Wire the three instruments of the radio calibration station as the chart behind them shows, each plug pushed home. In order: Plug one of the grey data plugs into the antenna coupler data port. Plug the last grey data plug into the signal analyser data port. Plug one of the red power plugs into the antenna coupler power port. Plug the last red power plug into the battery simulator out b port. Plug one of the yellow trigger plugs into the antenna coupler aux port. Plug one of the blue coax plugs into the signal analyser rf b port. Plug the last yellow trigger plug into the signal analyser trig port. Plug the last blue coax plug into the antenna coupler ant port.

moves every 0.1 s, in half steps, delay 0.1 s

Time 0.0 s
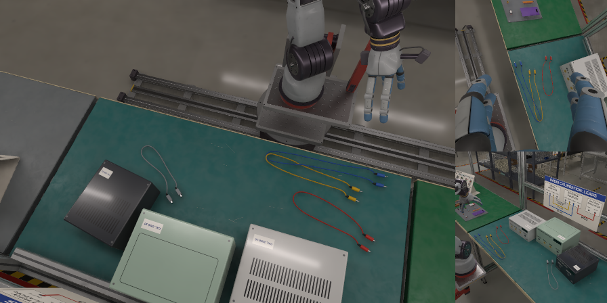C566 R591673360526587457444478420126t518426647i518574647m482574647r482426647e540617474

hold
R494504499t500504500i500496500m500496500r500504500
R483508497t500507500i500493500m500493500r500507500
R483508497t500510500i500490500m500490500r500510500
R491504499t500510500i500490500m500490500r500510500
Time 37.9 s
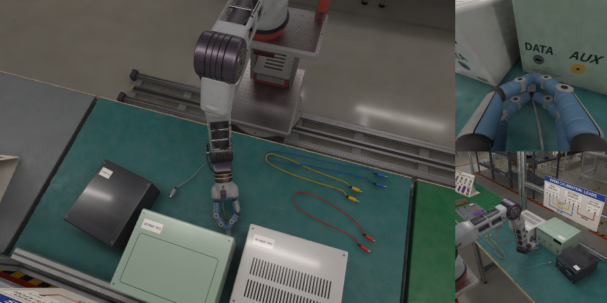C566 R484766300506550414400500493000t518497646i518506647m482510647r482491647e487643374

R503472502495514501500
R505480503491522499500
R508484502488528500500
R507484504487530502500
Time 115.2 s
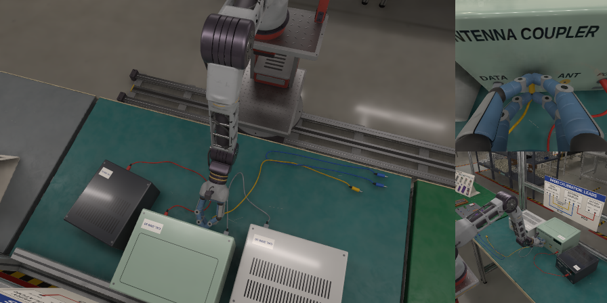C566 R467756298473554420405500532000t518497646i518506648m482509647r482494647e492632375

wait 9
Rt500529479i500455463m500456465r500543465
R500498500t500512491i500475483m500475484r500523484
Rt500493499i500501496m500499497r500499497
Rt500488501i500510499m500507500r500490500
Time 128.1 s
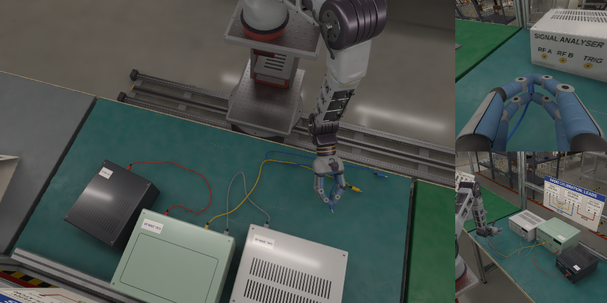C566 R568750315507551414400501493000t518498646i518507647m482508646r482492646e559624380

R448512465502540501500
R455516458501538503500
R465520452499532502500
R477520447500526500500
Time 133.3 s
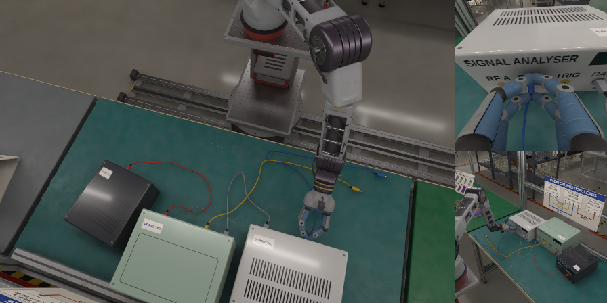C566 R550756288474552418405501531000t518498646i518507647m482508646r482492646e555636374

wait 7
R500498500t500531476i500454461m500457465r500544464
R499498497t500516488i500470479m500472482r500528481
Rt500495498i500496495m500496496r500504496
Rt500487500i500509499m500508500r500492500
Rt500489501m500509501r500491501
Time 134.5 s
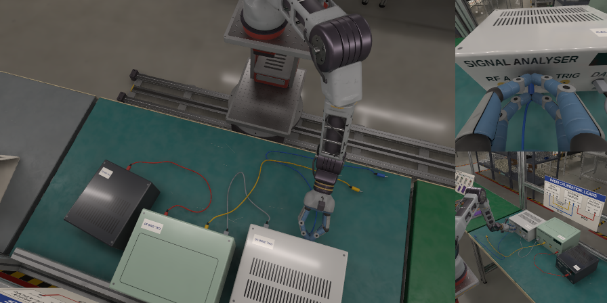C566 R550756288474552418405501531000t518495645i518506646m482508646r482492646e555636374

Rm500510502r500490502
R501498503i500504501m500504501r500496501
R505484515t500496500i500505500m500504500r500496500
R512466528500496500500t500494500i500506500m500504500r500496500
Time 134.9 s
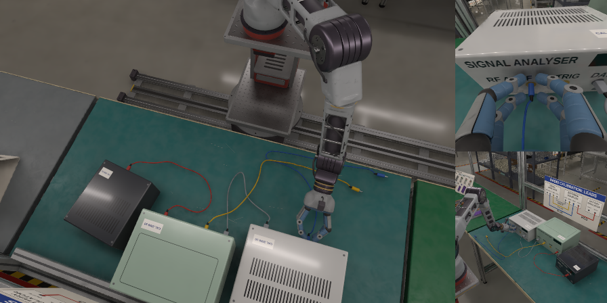C566 R550755288474552418405501531014t518485646i518515646m482517647r482483647e555636374

R522460541500486500500
R527466548500472500500
R533476551500464500500
R532484549500462500500
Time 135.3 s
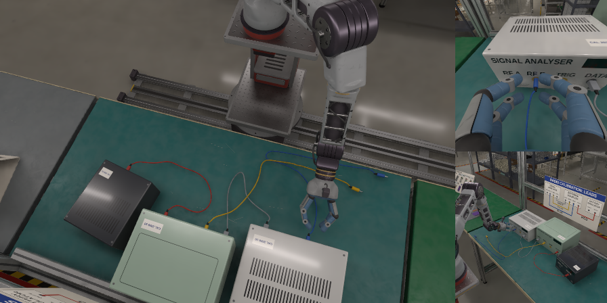C566 R555748296485552416402501518026t518479646i518521646m482521647r482479647e555627378

R532492544500462500500
R530496540498462499500
R529498538498460499500
R530500536500460500500
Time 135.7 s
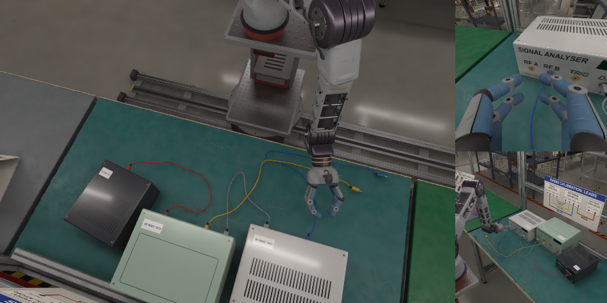C566 R561746304504551414400501495026t518479646i518521646m482521647r482479647e552622379

R530500536500460500500
R531502534499460502500
R530504532498460499500
R532504528498460499500
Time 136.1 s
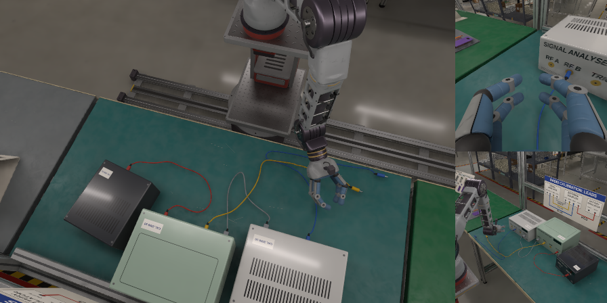C566 R569746313530551419406500465026t518479646i518521646m482521647r482479647e547621378

R533508526500460500500
R536510526500460500500
R536516526500460500500
R536518526498460499500
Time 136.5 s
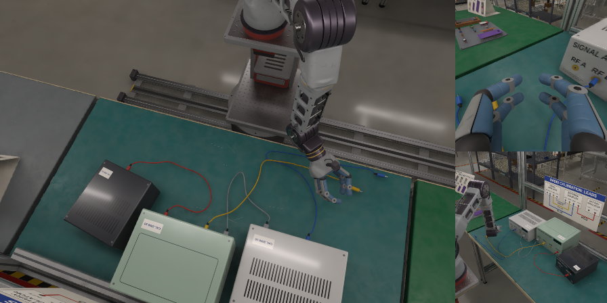C566 R577747319551550430419500441026t518479646i518521646m482521647r482479647e543622376

R538520527498462499500
R536524530500462500500
R536526533500464500500
R533526531500466500500
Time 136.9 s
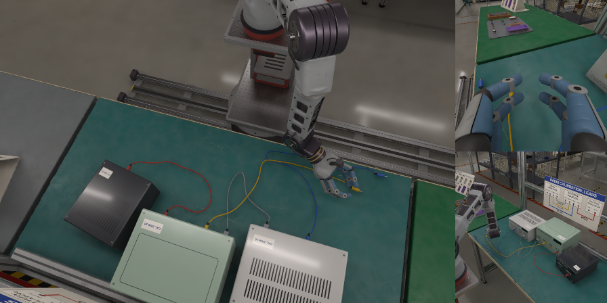C566 R585752325568550446438500422026t518479646i518521646m482521647r482479647e540626374

R533526531500472500500
R531526530500480500500
R529522526
R523518520500496500500
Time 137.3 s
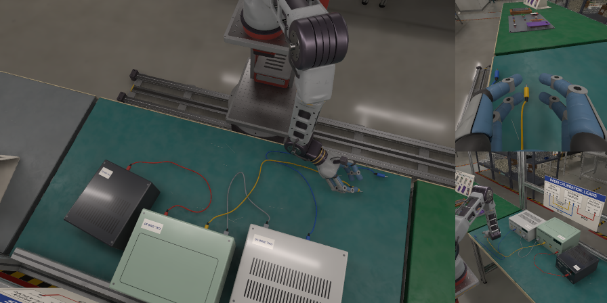C566 R592757332576550459452499412026t518479646i518521646m482521647r482479647e541632372

R512510512
R504504505
hold
hold
hold
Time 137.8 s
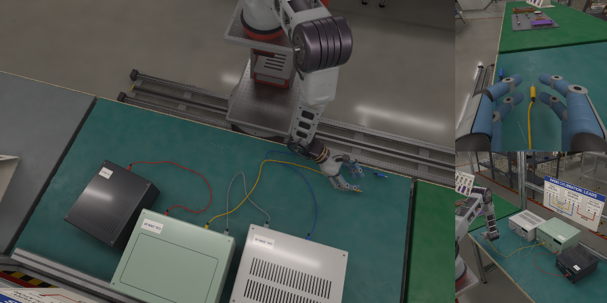C566 R594759334576550459453499412026t518479646i518521646m482521647r482479647e544634372

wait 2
R503512495501500498500t500503500i500497500m500497500r500503500
R506526490501498498500t500503499i500495499m500494498r500506498
R506534490t500512496i500483494m500482493r500519493
R506530494t500501500i500499500m500499500r500501500
R504526498t500504499i500494498m500494498r500507498
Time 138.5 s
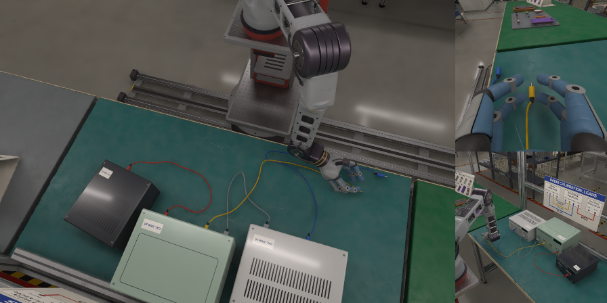C566 R595763332577549460454500411015t518484645i518515645m482514644r482486645e544638371

R503518499t500495502i500508503m500508503r500491503
R500510500m500506502r500494502
hold
Rt500499501
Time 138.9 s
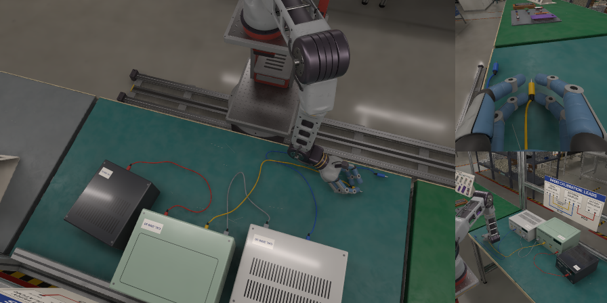C566 R596767332577549460454500411017t518483646i518516646m482515645r482485646e544642370

Ri500499501m500500501r500500501
Rt500504500i500496500m500496500r500504500
Rt500505500m500496500
Rt500505500i500495500m500495500r500505500
Rt500504500i500495500m500496500r500505500
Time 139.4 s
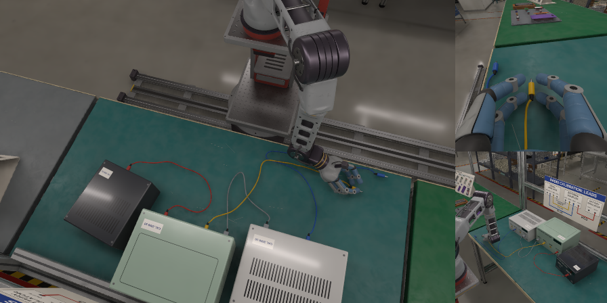C566 R596767332577550460454500411014t518485646i518515646m482515646r482485647e544642370

Rt500505500m500496500r500505500
Rt500505500i500495500m500495500r500506500
Rt500505500i500495500m500495500r500506499
Rt500505500i500495500m500498500r500506499
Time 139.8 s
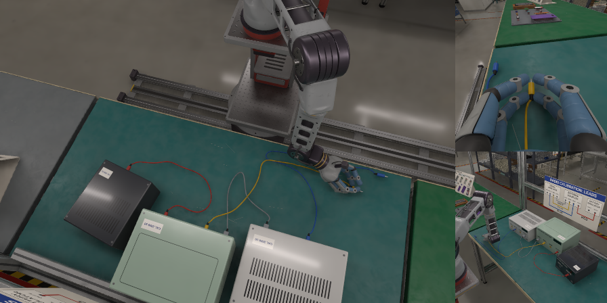C566 R596767332577550460454500411005t518490646i518511646m482511646r482489647e544642370

Rt500505500i500495500m500500499r500502499
Rt500505500i500494500
Rt500506499i500493499
Rt500505497i500492496m500494498r500507497
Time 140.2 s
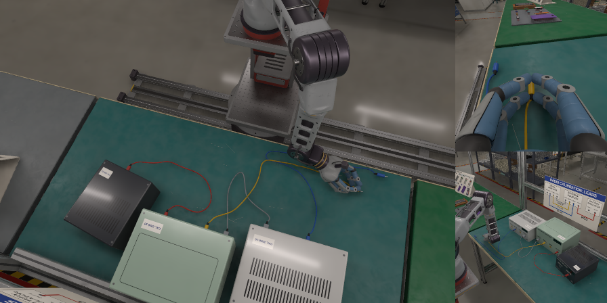C566 R596767332577550460454500411000t518495648i518508648m482511647r482489647e544642370

Rt500508496i500488494m500490497r500512496
Rt500508496i500487494m500490497r500512496
Rt500509496i500487494m500489496r500513495
Rt500510495i500485493m500488495r500514494
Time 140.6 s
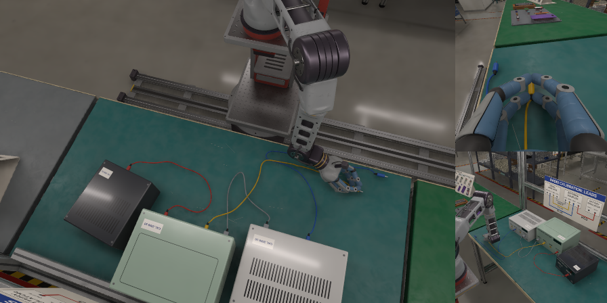C566 R596767332577549460454500411000t518495647i518507648m482509646r482491647e544642370

Rt500511495i500484492m500487494r500515493
Rt500512494i500483491m500486493r500516492
Ri500482491m500485493r500518492
Rt500513493i500480490m500483492r500519491
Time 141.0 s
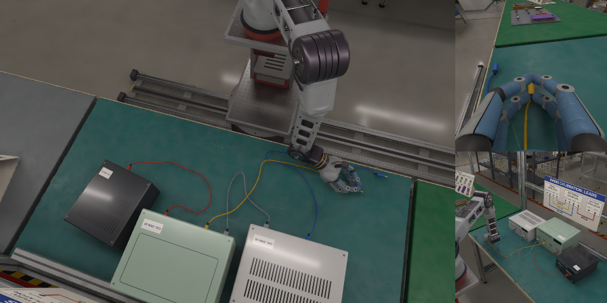C566 R596767332577549460454500411000t518496647i518507648m482509646r482491647e544642370

Rt500514493i500479489m500482491r500520490
Rt500515493i500478489m500481491r500521490
Rt500515492i500477488m500480490r500522489
Rt500516491i500476486m500479489r500523488
Rt500517491i500474485m500477488r500524487
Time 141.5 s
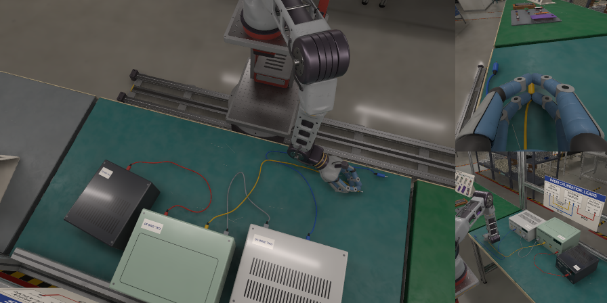C566 R596767332577550460454500411000t518496647i518506647m482508646r482492647e544642370

Rt500518490i500473484m500476487r500525486
Ri500472483m500475486r500526485
Rt500519489i500471482m500474485r500527484
Rt500520489i500470482m500473485r500528484
Rt500521488i500469481m500472484r500529483
Rt500522488i500468480m500471483r500530482
Rt500522487i500467479m500470482r500531481
Rt500523486i500466478m500469481r500532480
Rt500524485i500465476m500468479r500533478
Ri500464475m500467478r500534477
Rt500525484i500463474m500466478r500535477
Rt500526483i500462473m500465476r500536475
Ri500461472m500464476r500537475
Rt500527482i500460471m500463475r500538474
Rt500528481i500459469m500462473r500539472
Rt500528480i500458468m500461472r500540471
R498494499t500529480i500457467m500461471r500541470
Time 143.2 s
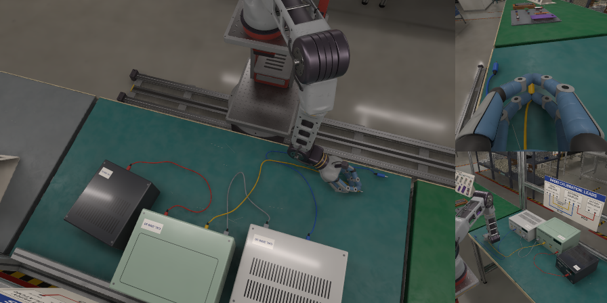C566 R596767332577550460454500411000t518497646i518506647m482508646r482492646e544642370

R495476497t500529479i500457466m500460470r500541469
R487454495500504500500t500530479i500456465m500459469r500542468
R474436489500514500500t500531478i500455464m500458468r500543467
R461432487500524500500t500531477i500454462m500457466r500544465
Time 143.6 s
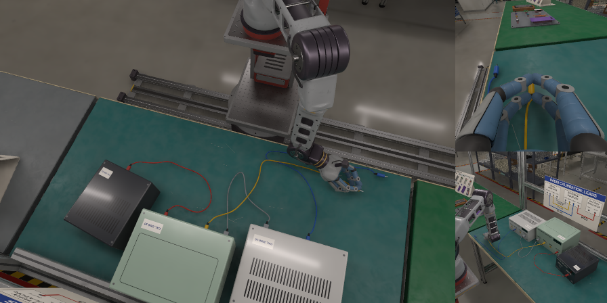C566 R595764331577549460454500411000t518498646i518506647m482508646r482493646e543638371

R452442483501534498500t500532476i500454461m500456465r500544464
R445460484501538498500i500453460m500456464r500545463
R441476482502540501500t500533475i500452459m500455463r500546462
R442484485502540501500t500533474i500452457m500454461r500546460
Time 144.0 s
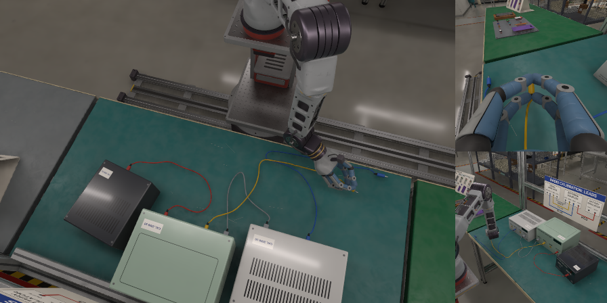C566 R585751328567549444435501424000t518498646i518506647m482508646r482493646e541626374

R444490486502540501500
R446496485500540500500
R448500486500540500500
R448502486500540500500
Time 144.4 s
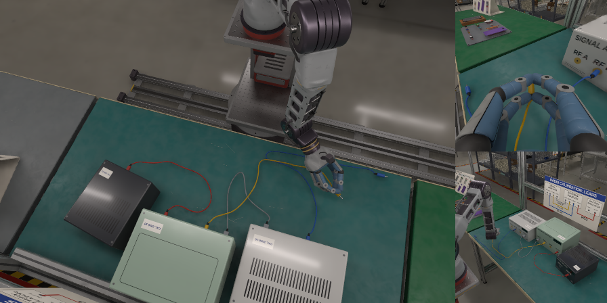C566 R574748325551550430419501441000t518498646i518507647m482508646r482493646e541622375

R448502486502540501500
R448504486502540501500
R450506487502540501500
R448506486502540501500
